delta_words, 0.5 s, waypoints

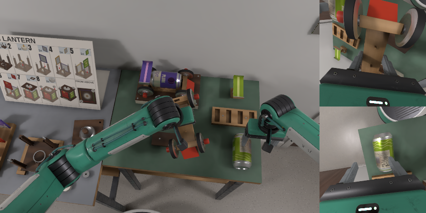R 298 937 285, -2 98 -17, -99 0 13, 84. L 44 882 345, 30 93 21, -94 32 -11, 51. Camera 1046, -4 91 42, 100 4 0

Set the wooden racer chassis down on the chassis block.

R right 0 L left 22 down 47 near 5 tipnear 15 ccw 41 tipleft 3 close 10
